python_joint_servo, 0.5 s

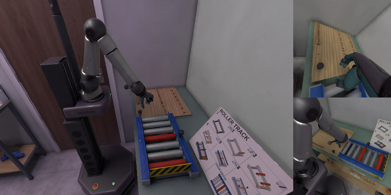R joints 39 26 19 127 60 32 -128, 408 -19 151, 0 0 -100, 60 80 0, 45, tips 15 17 124, 24 76 125, 7 77 125, -10 40 66, -21 39 60. Torso joints 735. Base. Camera 325 -833 745, 9 83 -55, 99 -13 -3
arm.servo_j([0.679, 0.461, 0.328, 2.212, 1.039, 0.566, -2.240])
arm.gripper.move(0.045)
arm.move_thumb(0.015, 0.017, 0.124)
arm.move_index(0.024, 0.076, 0.125)
arm.move_middle(0.007, 0.077, 0.125)
arm.move_ring(-0.010, 0.040, 0.066)
arm.move_little(-0.021, 0.039, 0.060)
torso.move(0.735)
base.move(0.000, 0.000, 0.000)

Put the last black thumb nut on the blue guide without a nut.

arm.servo_j([0.741, 0.669, 0.512, 2.365, 1.619, 0.309, -2.883])
arm.move_index(0.024, 0.077, 0.125)
arm.move_ring(-0.010, 0.040, 0.065)
